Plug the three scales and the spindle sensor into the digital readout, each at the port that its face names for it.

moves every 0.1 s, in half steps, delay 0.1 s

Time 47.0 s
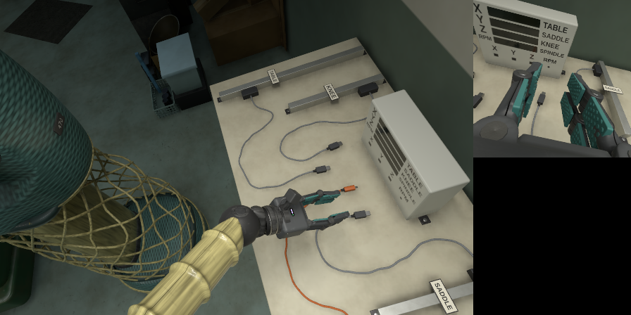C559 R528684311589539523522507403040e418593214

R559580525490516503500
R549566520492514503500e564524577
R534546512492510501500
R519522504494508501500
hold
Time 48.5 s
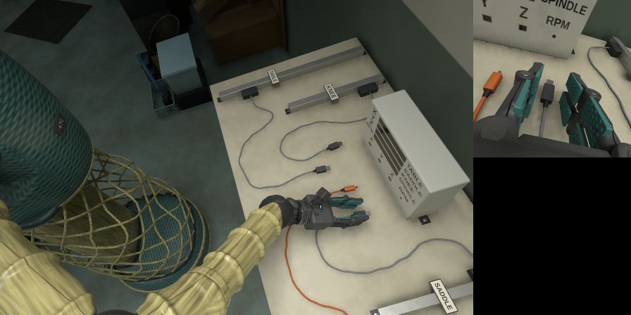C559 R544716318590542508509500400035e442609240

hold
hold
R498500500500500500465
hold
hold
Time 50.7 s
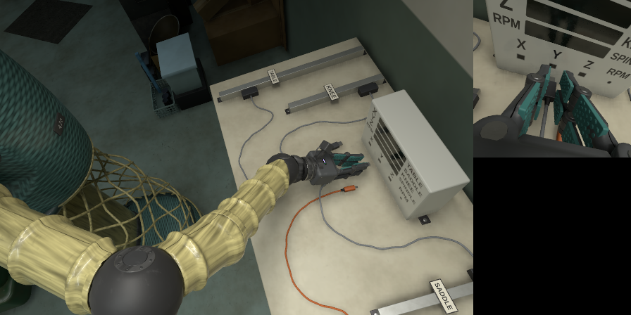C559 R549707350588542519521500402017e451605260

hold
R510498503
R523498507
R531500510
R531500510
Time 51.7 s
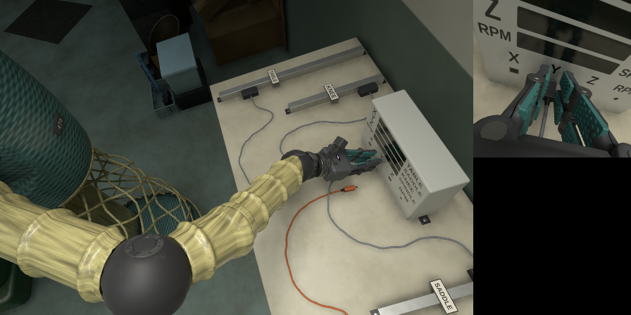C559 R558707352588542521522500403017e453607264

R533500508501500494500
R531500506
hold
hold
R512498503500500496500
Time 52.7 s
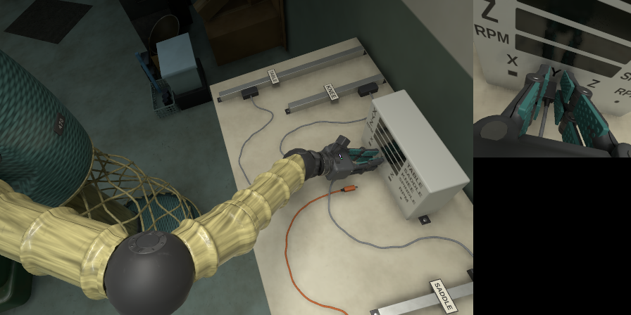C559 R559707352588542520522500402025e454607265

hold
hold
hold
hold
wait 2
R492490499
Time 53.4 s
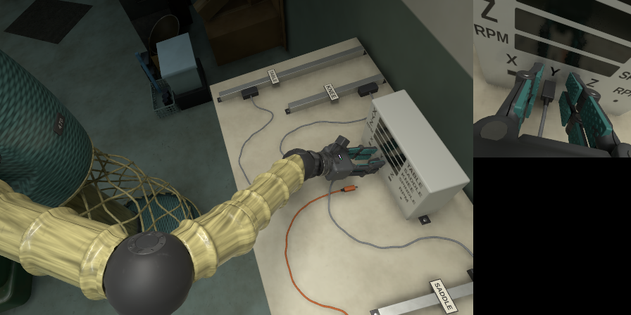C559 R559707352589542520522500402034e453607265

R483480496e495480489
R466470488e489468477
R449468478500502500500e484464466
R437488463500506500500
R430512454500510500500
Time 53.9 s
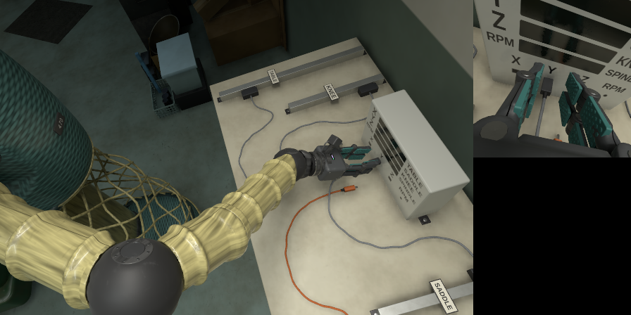C559 R552702349589542519521500402034e451601260

R436530453500510500500
R445536460500508500500
R460528472500506500500
R476518483
R489508493
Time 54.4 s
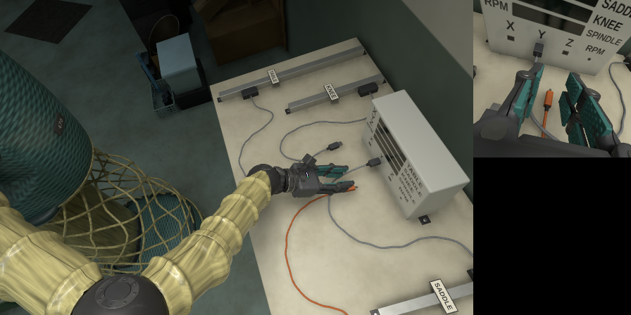C559 R537708339590542513514500401034e447604250

hold
R500500500
hold
R500502500
R506506501
R512514503
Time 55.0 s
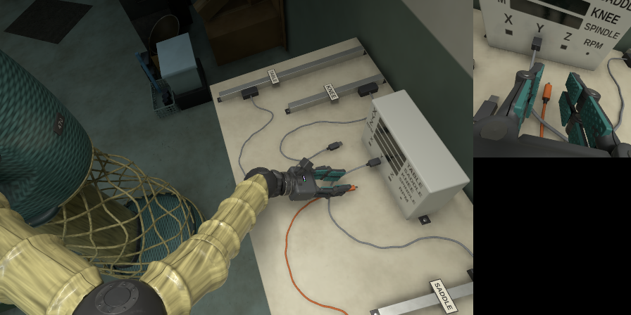C559 R535709338590542512514500401034e446605249

R520526502
R522536501
R518532502
R510522501
R502510502
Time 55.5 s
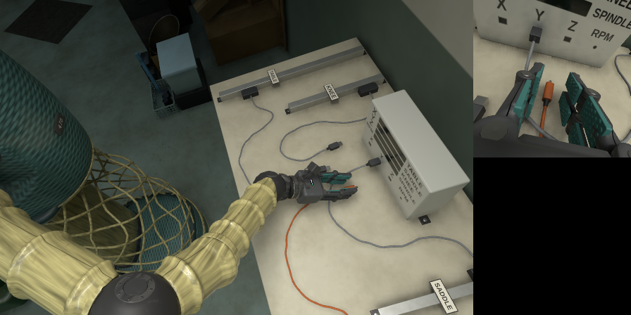C559 R541716338590542512514500401034e448611252

hold
hold
R500500500500500500466
hold
hold
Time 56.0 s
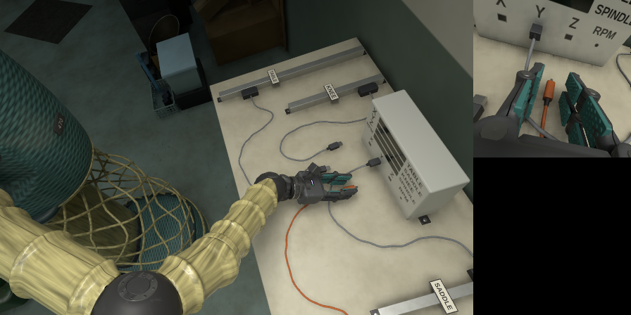C559 R541718338590542512514500401028e448612253

hold
R500500502
hold
hold
R502486498e500484502
R509470491500498500500
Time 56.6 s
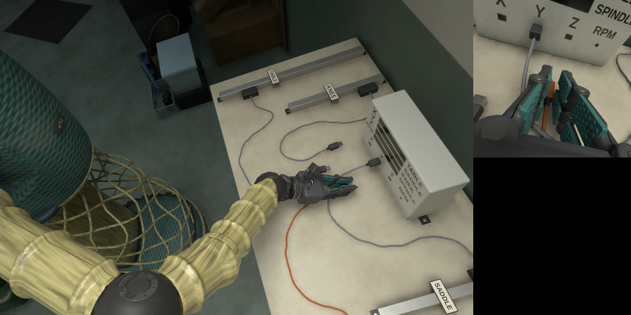C559 R541718338590542512514500401013e448612253

R525454473500494500500
R541450453500492500500
R553464437500490500500
R558482433500490500500
R546496446
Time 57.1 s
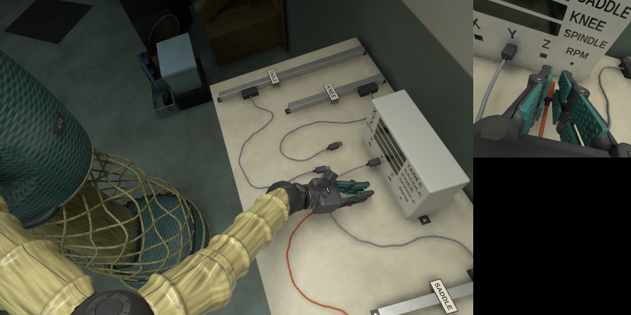C559 R550707327589542518520500402013e444605246

R528498466500496500500
R512498486
hold
hold
hold
R510498503
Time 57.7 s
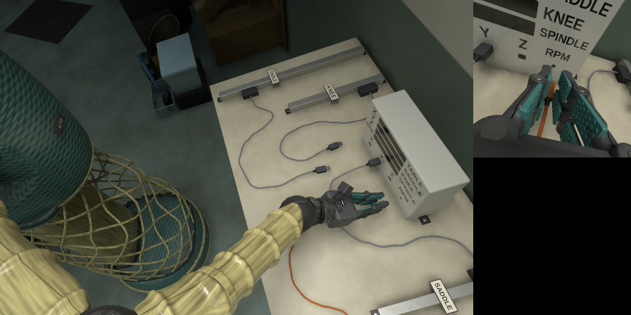C559 R556707320588542520522500403013e442606241

R521498508
R531498510
R535498510
R531498508
R525498507
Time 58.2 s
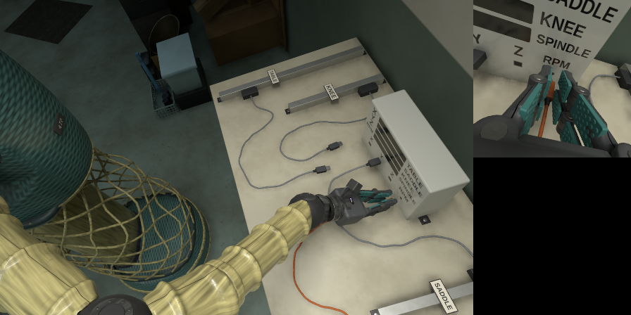C559 R562707322588542520522500403013e444607245

R521498508500500498500
R521498508500502496500
R525498507
R527500507501500494500
hold
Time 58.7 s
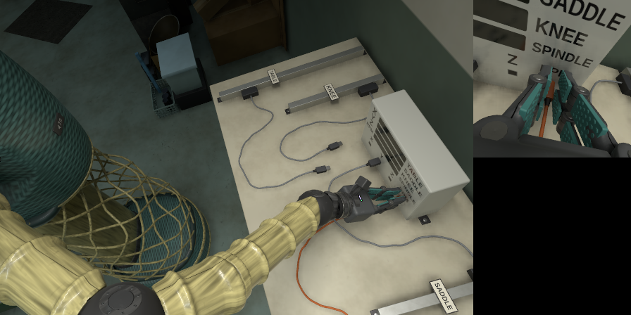C559 R566707323588542520522500402013e446608249

hold
R512498501500500498500e503496506
R502498498500500500500
R498498498
R496498500500500498521
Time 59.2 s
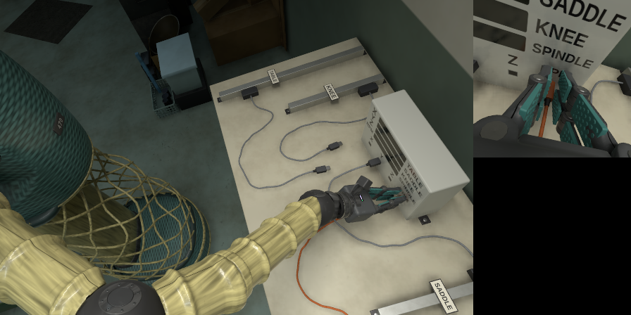C559 R566707323588543520523500403013e446606249

hold
hold
hold
hold
hold
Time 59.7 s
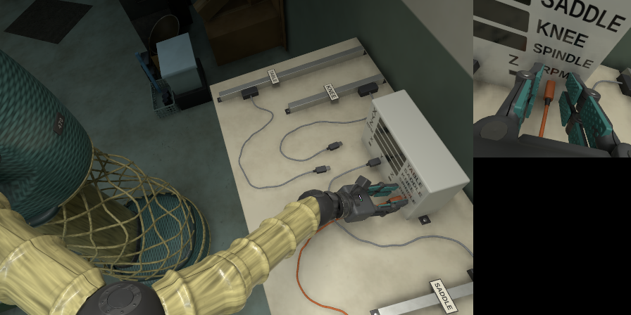C559 R566707323588542520523500403034e446607249

R490488497
R478474499
R455462509500502500500
R433464526500504500500
R419476548500504500500
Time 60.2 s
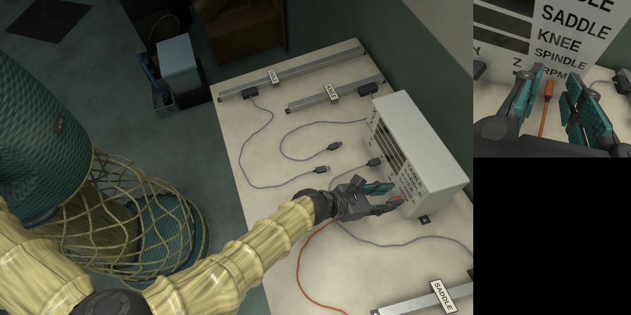C559 R561702323588542520522500402034e444602246

R413494565500506500500
R412502571500506500500e514488531
R412504571500506500500
R412506571500506500500
R412512569500506500500
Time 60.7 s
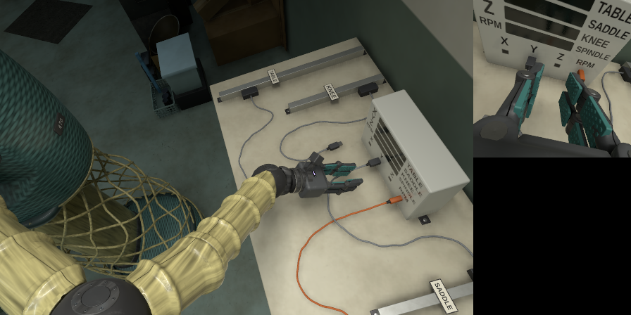C559 R539700339589542516517500401034e445597249

R419528564
R432540554500504500500
R452538540
R471528524500502500500e514516531
R487514510e506508513
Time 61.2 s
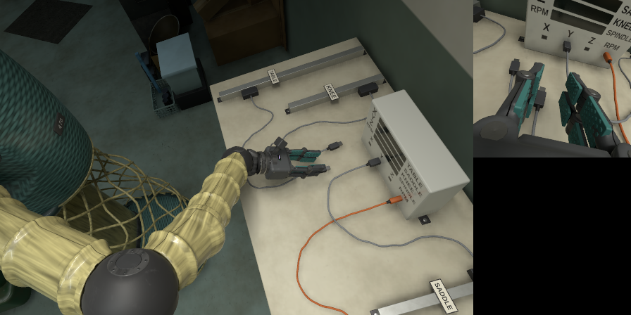C559 R520707354590542512513500401034e451603259

R495504505e503502506
hold
hold
R504508502
R512514501
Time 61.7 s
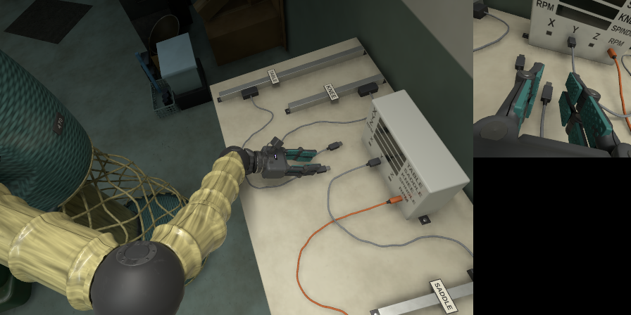C559 R518709355590542511513500401034e452604261

R518528502
R520536502
R516532502
R510522501
hold
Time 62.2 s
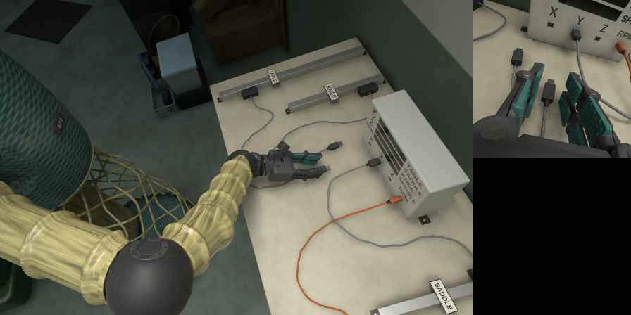C559 R522716356590542511513500401034e453609264

R498504500
hold
R500500500500500500466
R500500500
hold
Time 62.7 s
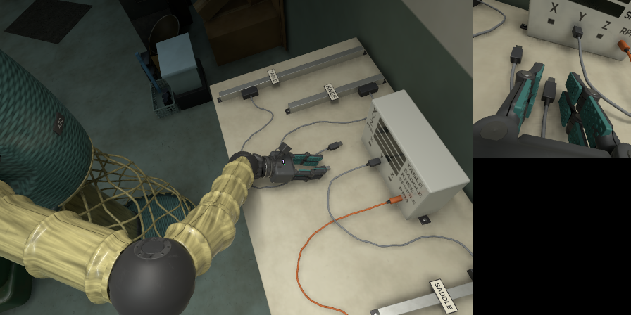C559 R523717356590542511513500401033e453611264

hold
hold
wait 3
R504486503
R513470507500498500500
R538454516500494500500
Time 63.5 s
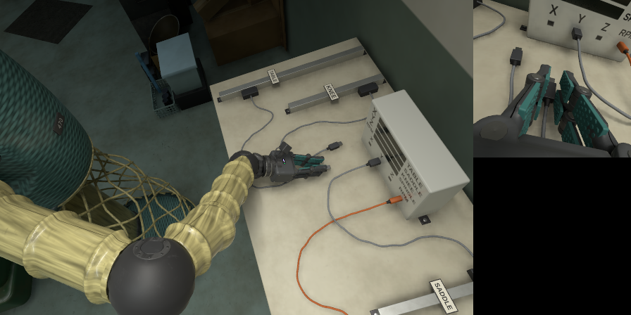C559 R524716356590542512513500401017e453610264

R561450525500490500500
R582464532500490500500
R587484534500490500500
R570494528e510496535
R542496517500496500500e507496525
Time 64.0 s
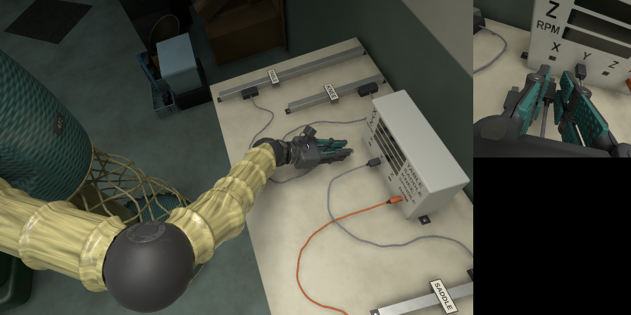C559 R542707363589542519521500402017e454605268

R517496508
hold
hold
hold
R513500505
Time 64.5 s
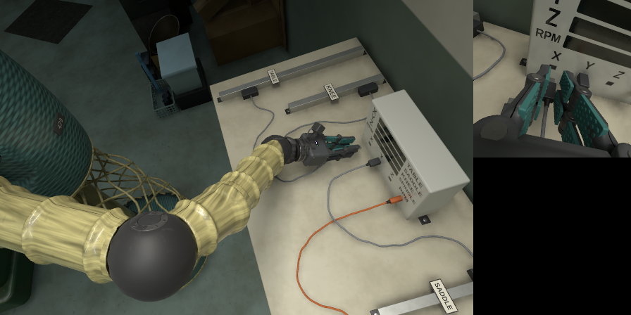C559 R546707364589542520522500402017e455604271

R523498507
R531500508
R531500508
R529500509
R523500507500500498500
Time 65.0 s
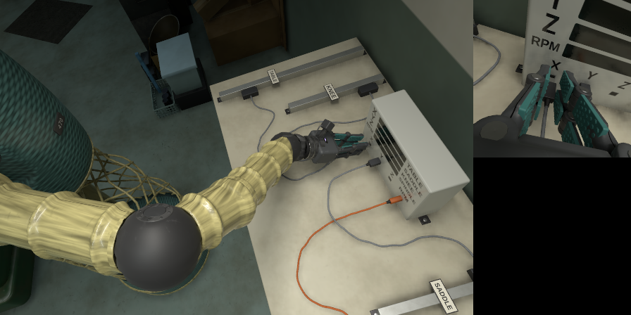C559 R553707366588542520522500402017e456605274

R523500505500500496500
R527500505
R531500506502500496500
R535500506501500494500
R531502506
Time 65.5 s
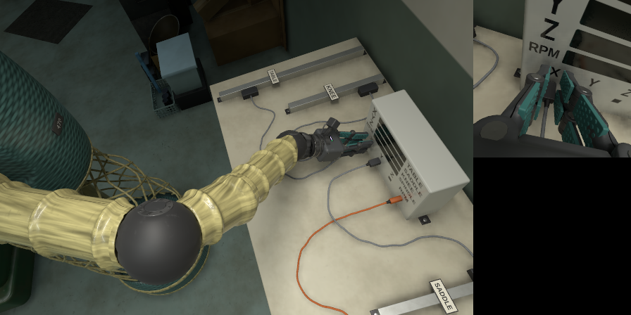C559 R556707367588542520522500403017e457606276

hold
hold
R514500500500502496500
R504500500500502498500
R500500498
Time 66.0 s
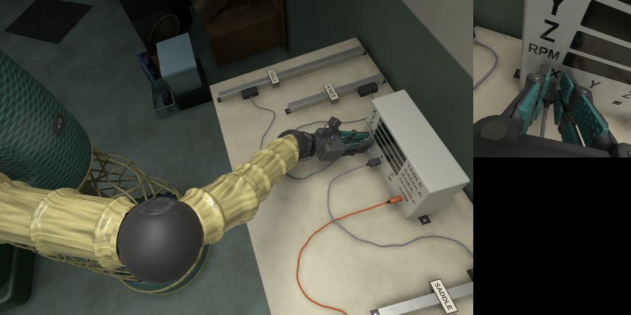C559 R556707367588543520522500402017e457606277

R498500498500500498517
hold
hold
hold
hold
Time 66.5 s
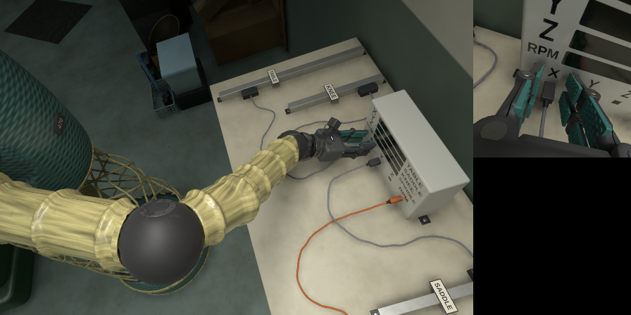C559 R556707367588543520522500403034e457606276

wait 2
R494490501
R484482498
R466470498
R450468502500498500500e492468481
R433486514500494500500e494480485
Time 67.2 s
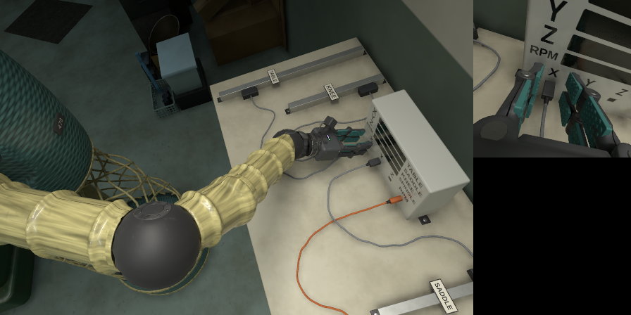C559 R552704366588542520522500403034e456603274

R422514525500490500500e496502486
R427530529500490500500e499514494
R438536523500492500500
R458526517
R473518511500496500500
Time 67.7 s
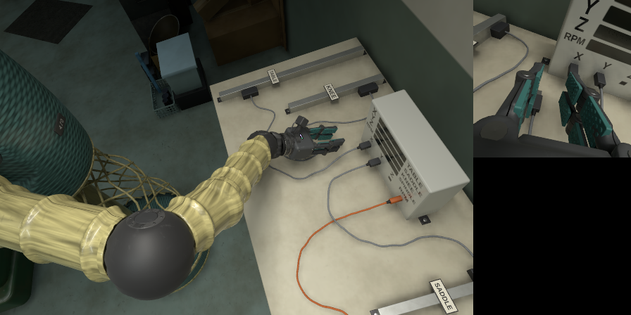C559 R534706372587542526529500404034e455603271

R489508505
hold
R500500500
hold
hold
hold
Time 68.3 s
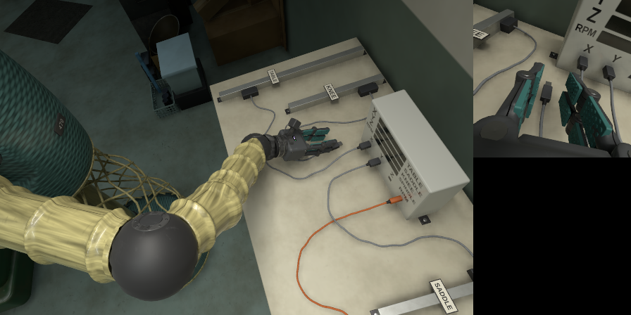C559 R531709373586542528531500405034e455605271

R504506502
R510514503
R517528506
R519536508500502500500
R513534507
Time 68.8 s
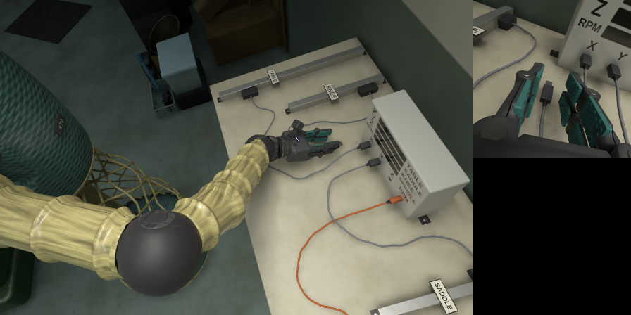C559 R534713374586542527530500405034e456608273

R507522505
R502510502
hold
hold
R500500500500500500466
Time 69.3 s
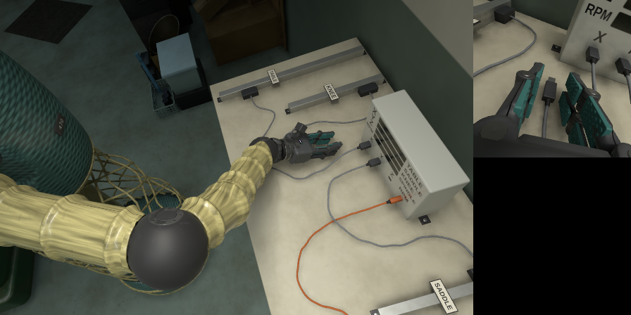C559 R535717375587542527530500405034e457612275

hold
hold
R500500500
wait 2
R500490498
R502474496
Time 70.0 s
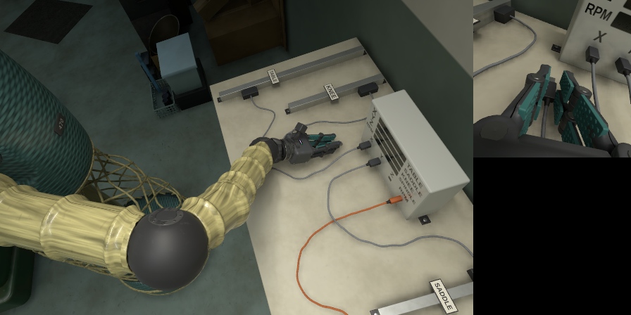C559 R535717375587542527530500405017e457612275

R505448489e494454487
R508432479500502500500
R519432457500504500500
R527446436500504500500
R535468419500504500500
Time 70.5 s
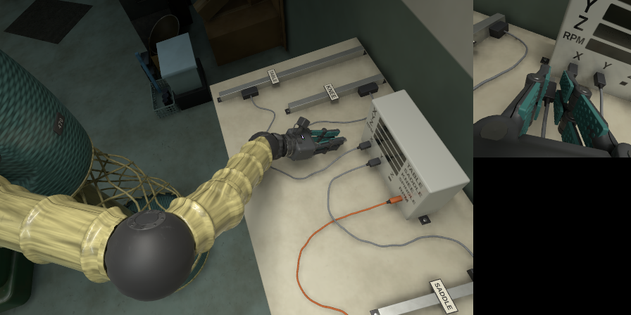C559 R537704369587542526528500404017e454602270

R538488413500506500500
R540500411500506500500e480498448
R540504411500504500500e480500452
R535516419500504500500
R528528432500504500500
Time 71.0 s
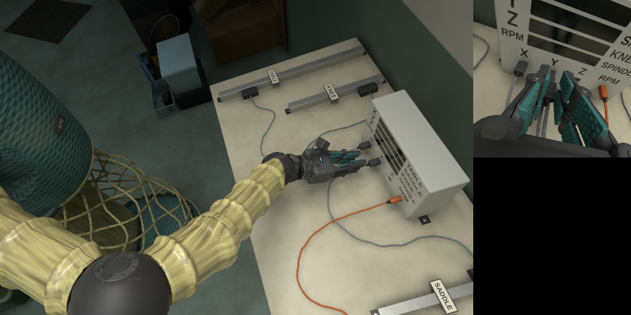C559 R547701346588542522524500403017e449599255

R519530453
R511524475
R503510492
hold
hold
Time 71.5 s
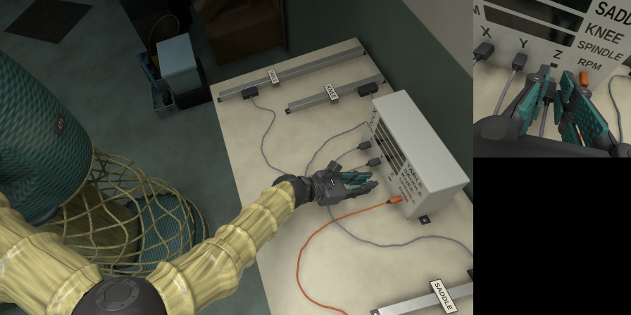C559 R552707335588542521523500403017e447604250

hold
R513500505
R525500507
R533500510
R535500510
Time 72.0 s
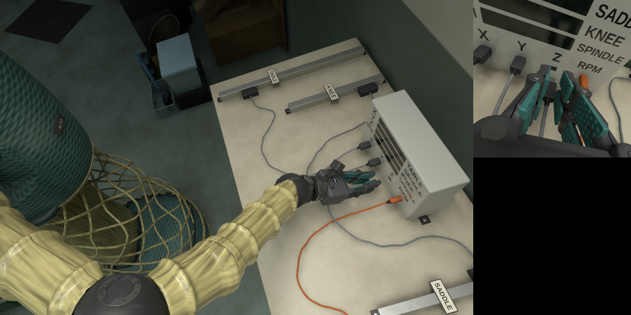C559 R554707335588542521523500403017e447605252

R531500508
R525498509500500498500
R523498507
R525498507502500496500
R529498507501500494500
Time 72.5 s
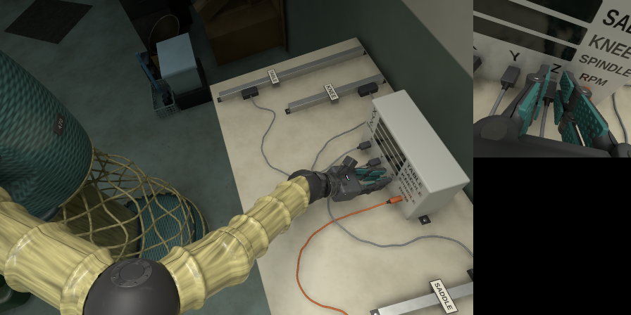C559 R561707337588543521523500403017e450606256

R535498508
hold
R527500507
hold
hold
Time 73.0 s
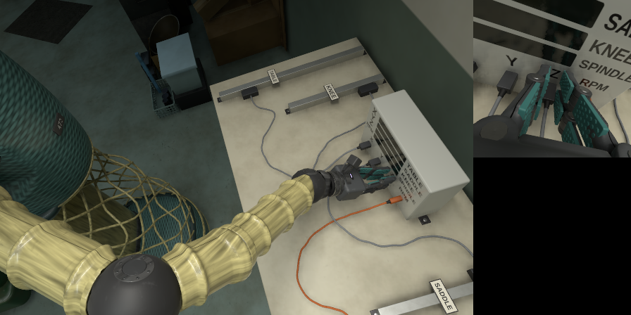C559 R564707338588542521523500403017e450607257

R510498503500500496500e503502506
R504498502500500498500e500494502
R500498500500500500500
R498498500500500500517
hold
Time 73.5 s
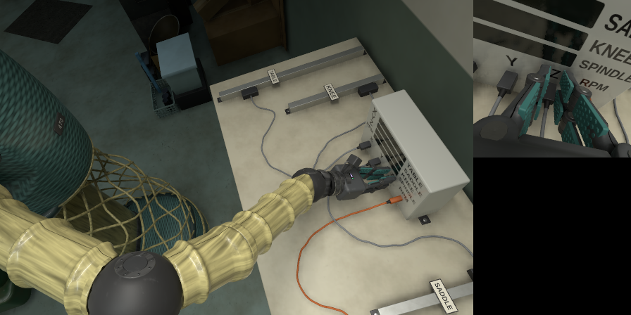C559 R564707338588543520523500403017e451605258

hold
hold
R498498500
R492488499
R484476498
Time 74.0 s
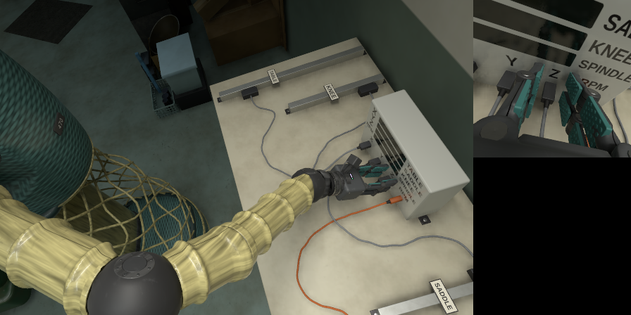C559 R563707338588543520523500403034e450605258

R469458494
R450446490
R436440484
R425444483
R423448481
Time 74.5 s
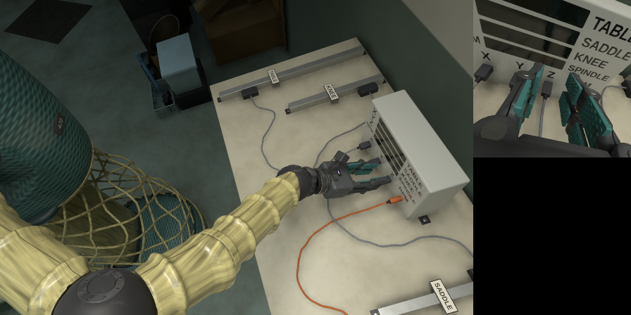C559 R553696335588543520523500403034e445596250

R430456484e467460458
R448470490e477470473
R469480494e483482480
R486490498e493492493
hold
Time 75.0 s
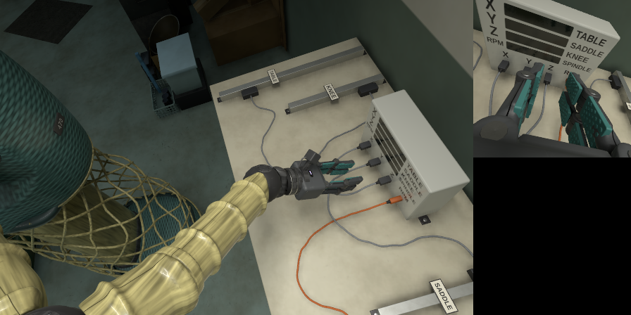C559 R537686332588542521523500403034e438587240

hold
hold
hold
hold
hold
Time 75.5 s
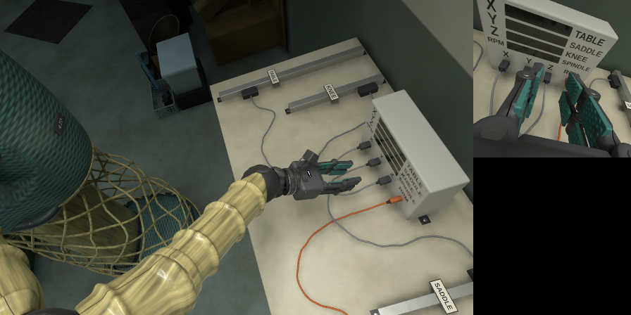C559 R537685332588543520523500403034e437586240

hold
hold
hold
hold
hold
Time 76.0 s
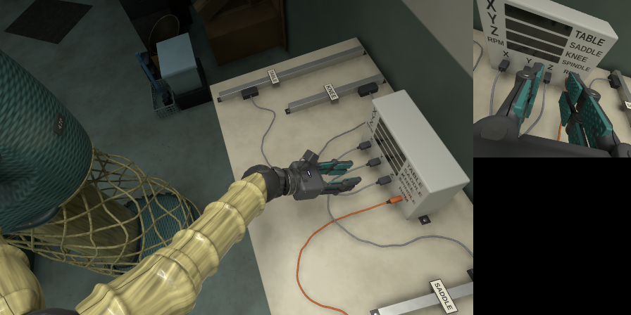C559 R537686332588543520523500403034e437586240

done
